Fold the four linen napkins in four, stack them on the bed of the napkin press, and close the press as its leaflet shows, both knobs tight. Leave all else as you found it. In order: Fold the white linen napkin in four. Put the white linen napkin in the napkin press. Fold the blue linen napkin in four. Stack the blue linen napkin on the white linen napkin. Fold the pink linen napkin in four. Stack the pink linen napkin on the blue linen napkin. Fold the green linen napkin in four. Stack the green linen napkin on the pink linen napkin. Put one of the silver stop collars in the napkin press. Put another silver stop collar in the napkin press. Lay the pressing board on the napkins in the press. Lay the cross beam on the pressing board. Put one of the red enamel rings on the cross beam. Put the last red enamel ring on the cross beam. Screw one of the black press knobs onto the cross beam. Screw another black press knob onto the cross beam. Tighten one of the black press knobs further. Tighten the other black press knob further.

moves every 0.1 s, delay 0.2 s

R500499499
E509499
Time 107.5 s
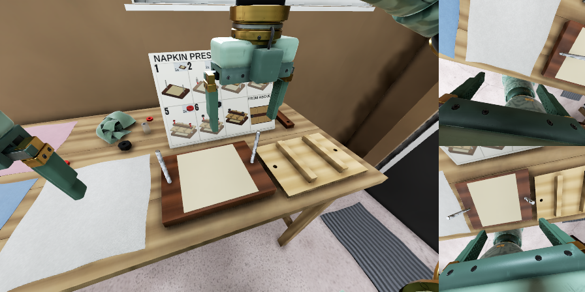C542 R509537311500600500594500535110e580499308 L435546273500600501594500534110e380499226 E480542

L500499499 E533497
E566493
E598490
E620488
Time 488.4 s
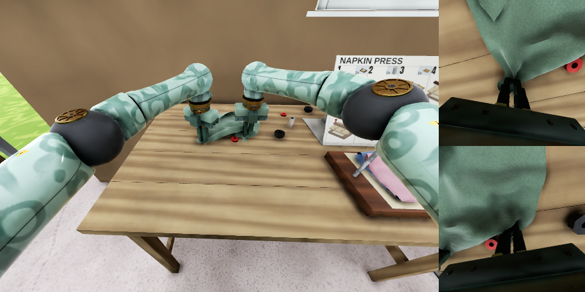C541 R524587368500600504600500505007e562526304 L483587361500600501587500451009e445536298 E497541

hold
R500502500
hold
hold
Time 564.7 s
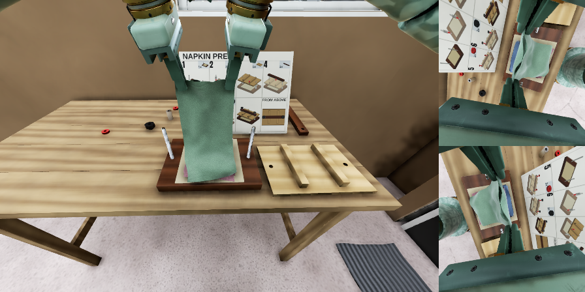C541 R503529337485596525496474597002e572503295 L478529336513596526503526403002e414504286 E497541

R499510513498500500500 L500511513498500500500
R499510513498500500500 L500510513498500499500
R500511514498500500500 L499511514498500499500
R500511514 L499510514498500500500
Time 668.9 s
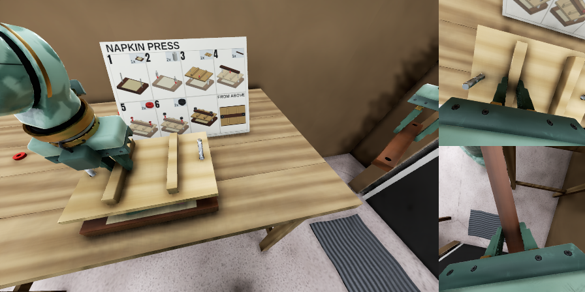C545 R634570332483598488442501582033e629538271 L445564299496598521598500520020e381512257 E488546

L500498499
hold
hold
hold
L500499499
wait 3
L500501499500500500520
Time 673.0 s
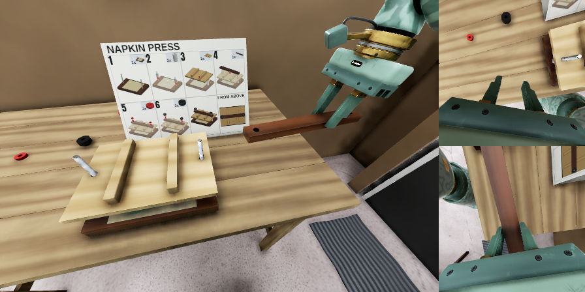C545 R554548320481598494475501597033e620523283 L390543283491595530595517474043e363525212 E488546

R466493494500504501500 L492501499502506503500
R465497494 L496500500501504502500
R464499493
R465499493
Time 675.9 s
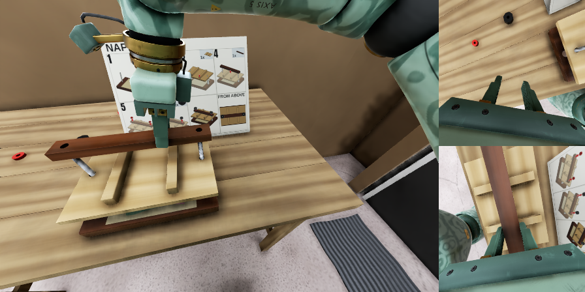C545 R470547303480598495481501598033e553500306 L384544282490594533591522464043e363529207 E488546

R500501500500499501500
R500501500
R500502499500500500500
R500502499
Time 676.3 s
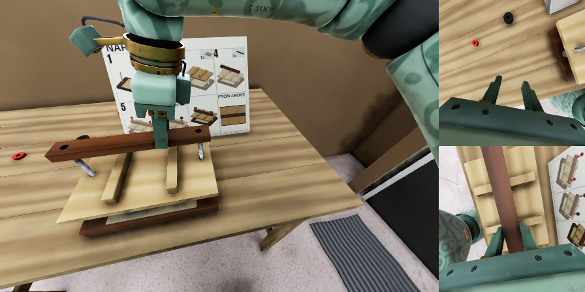C545 R470548303479598495480501598033e553501306 L384544282490594533591522464043e363529207 E488546

R500502499
R501503500
R501503500
R500503499
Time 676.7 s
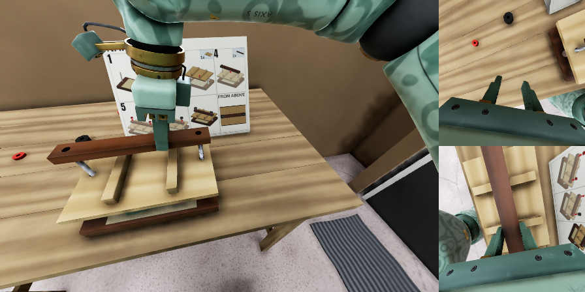C545 R470549303480598495480501598033e553502307 L384544282490594533591522464043e363529208 E488546

R500504499
R501505499
R501505500
R500504500
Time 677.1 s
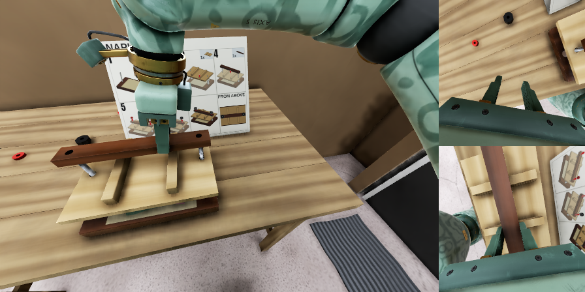C545 R470551303480598495480501598033e553503307 L384544282490594533591522464043e363529208 E488546

R500504499
R500504499
R500503499
hold
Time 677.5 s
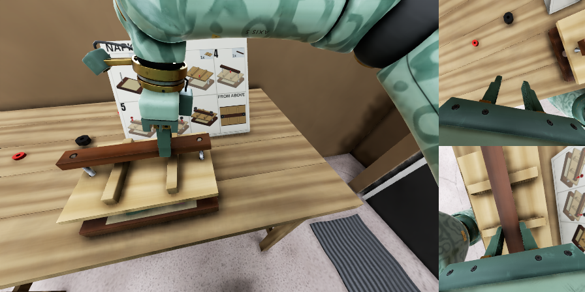C545 R470554303480598495480501598033e553504308 L384544282490594533591522464043e363529208 E488546

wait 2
R501500500
R501501500
R500503499
R500504499
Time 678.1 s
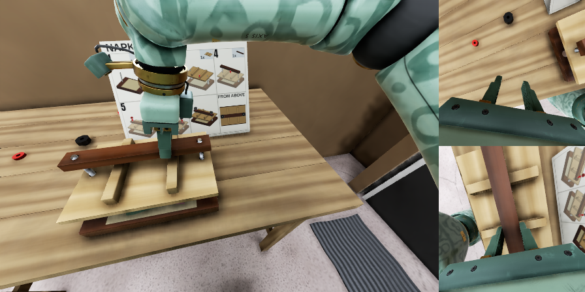C545 R470554303480598495480501598033e554505308 L384544282490594533591522464043e363529208 E488546

R500505499
R500505500
R500504500
R501504499
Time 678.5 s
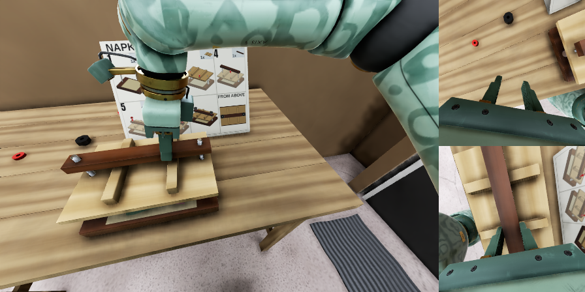C545 R470557303480598495480501598033e553506309 L384544282490594533591522464043e363529208 E488546

R501505499
R500499499
hold
hold
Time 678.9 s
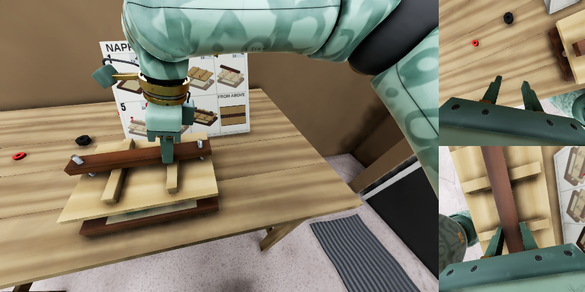C545 R470558303480598496480500598033e553507309 L384544282490594533591522464043e363529208 E488546

R501499499
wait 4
R500500500
hold
hold
hold
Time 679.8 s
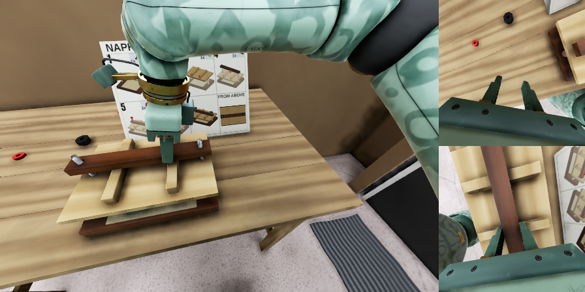C545 R470558303480598495480501598033e553507309 L384544282490594533591522464043e363529208 E488546

R500500499500500500517
hold
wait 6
R501494500
R501487500
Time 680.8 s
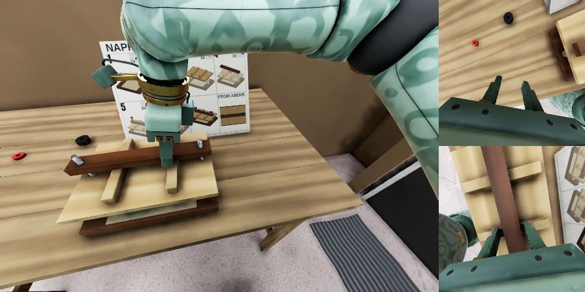C545 R470558303480598495480501598050e553507309 L384544282490594533591522464043e363529208 E488546

R502480500
R503477500
R505480500501501501500
R509485501501502501500
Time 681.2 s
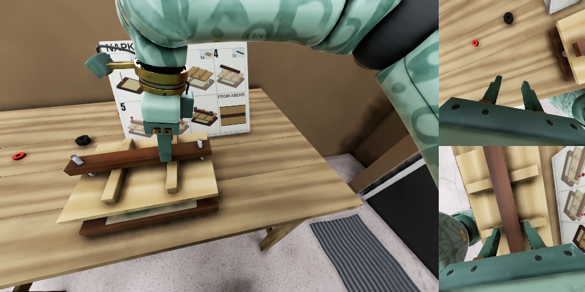C545 R470552303480598495480501598050e554503307 L384544282490594533591522464043e363529208 E488546

R517488500502503502500
R526490498503505503500
R535491496503505503500
R541492496503505503500
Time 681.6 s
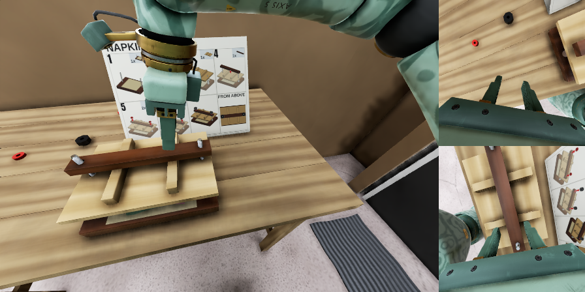C545 R475546304478597498483498599050e559500306 L384544282490594533591522464043e363529207 E488546

R545493496503505503500
R546495495502505502500
R545497495502505502500
R543498496503505502500
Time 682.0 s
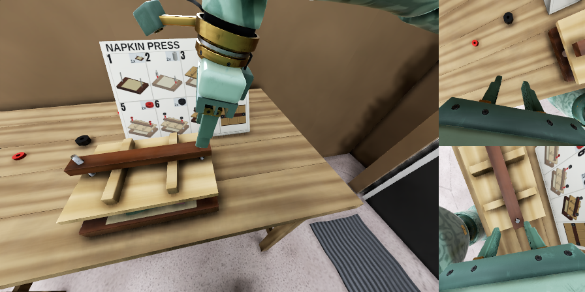C545 R494542302472596506493492599050e584500301 L384544282490594533591522464043e363529207 E488546

R541499497502505501500
R538500497502505501500
R537501497502505500500
R538502497501504500500
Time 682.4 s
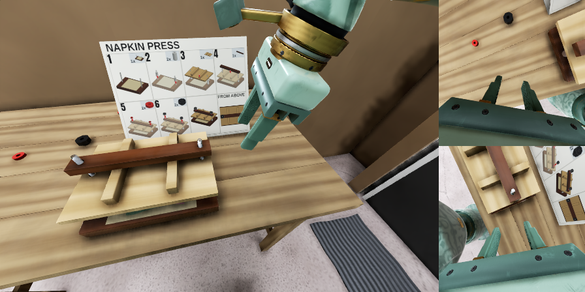C545 R511541301470595511500488599050e599503295 L384544282490594533591522464043e362529208 E488546

R538503498501504501500
R538504498502505501500
R537504497502505500500
R537505497501504500500
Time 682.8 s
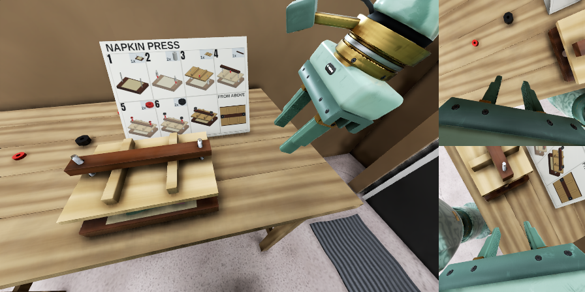C545 R529542300468593517508485599050e618513282 L384544282490594533591522464043e362529207 E488546

R537506498501504500500
R538507499502505501500
R538507498502505501500
R538508498502504500500
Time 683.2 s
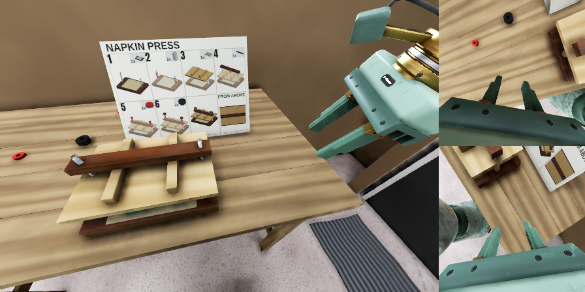C545 R546545299468592521515483597050e629524268 L384544282490594533591522464043e362529207 E488546

R537510498502504500500
R536511498502505501500
R530509499501504501500
R521507499501502500500
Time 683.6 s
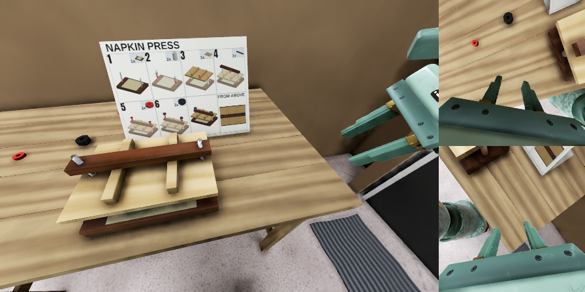C545 R563549299468591527523480595050e636537251 L384544282490594533591522464043e363529207 E488546

R511504499500501499500
hold
hold
hold
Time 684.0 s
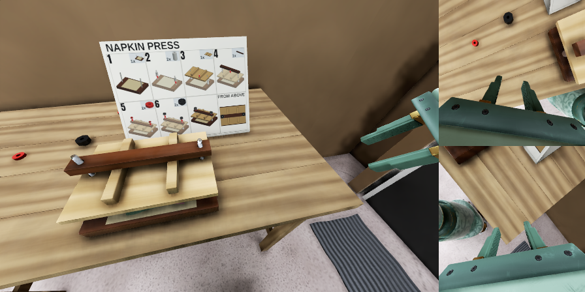C545 R570552298469591529526479594050e636541246 L384544282490594533591522464043e363529208 E488546

B500502498
B498507491
B496515481
B494524472
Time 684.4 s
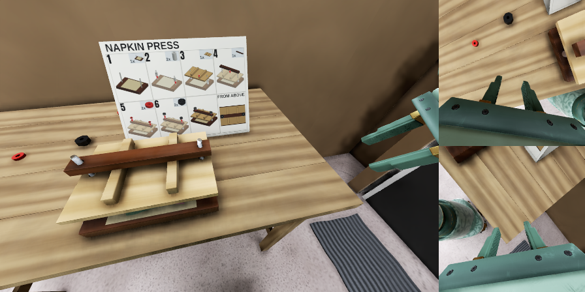C545 R570552298469591528526479594050e636541246 L384544282490594533591522464043e362529207 E488546

B493531464
B492538455
B491543448
B490547443
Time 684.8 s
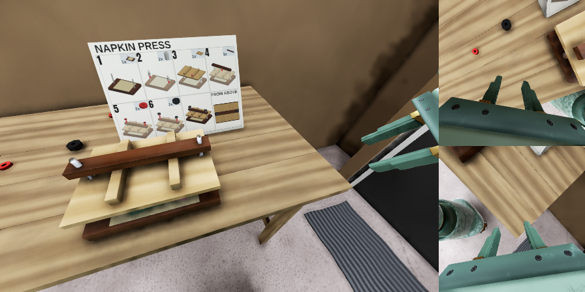C545 R570552298469591528526479594050e636541246 L384544282490594533591522464043e362529208 E488546

B490550440
B490552437
B490552438
B490552438
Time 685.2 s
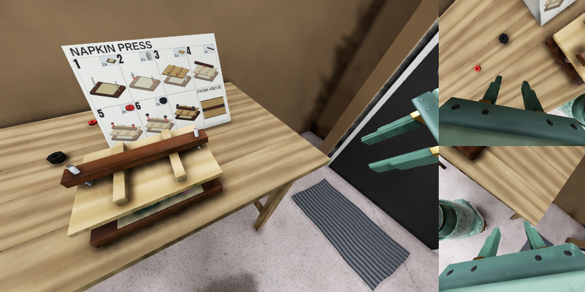C545 R570552298469591529526479594050e638541251 L384544282490594533591522464043e365529206 E488546

B490550441
B490547444
B491542449
B492536456
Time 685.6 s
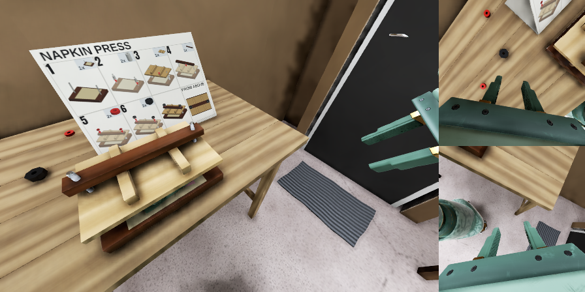C545 R570551298469591529526479594050e636541246 L384544282490594533591522464043e363529208 E488546

B494529465
B495523473
B496515483
B498507492
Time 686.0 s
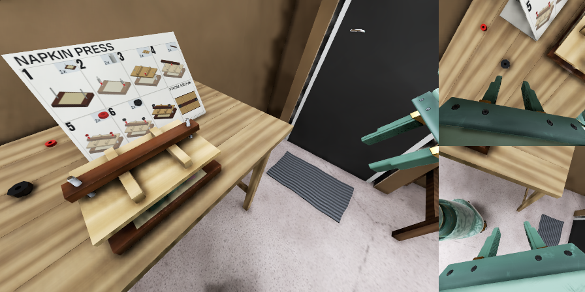C545 R570551298469591529526479594050e637541246 L384544282490594533591522464043e363529208 E488546

R501500500
hold
hold
hold
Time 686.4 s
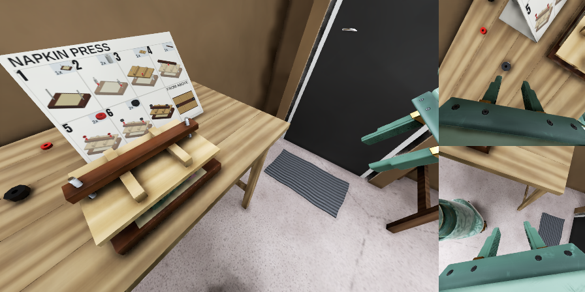C545 R570552298469591528526479594050e636541246 L384544282490594533591522464043e362529207 E488546

E506500
E526498
E557495
E591491
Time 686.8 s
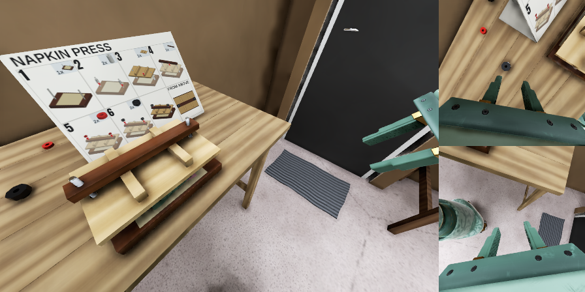C545 R571552297469591529527479594050e636541244 L385544284491594533590522463043e362529210 E489546

E615489
E623488
E615489
E591491
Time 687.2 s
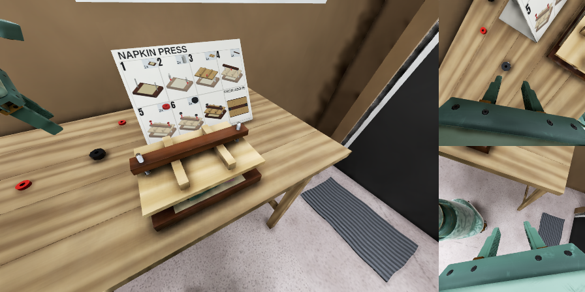C543 R593552257486591539566479572050e628542180 L421545328506594534564522427043e367530272 E516543

E556494
hold
hold
hold
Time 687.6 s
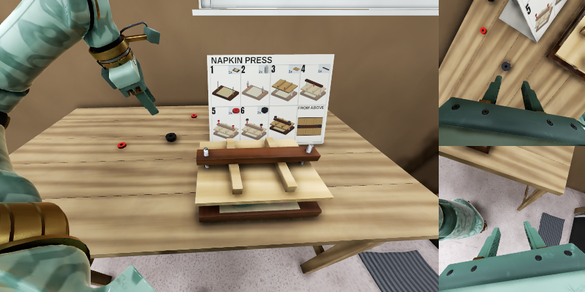C541 R597553227498591542585479549050e607543143 L454545346516594530539522411043e386531309 E533541

hold
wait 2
L500503507499498499500
L501506516499496499500
L502510525498493498500
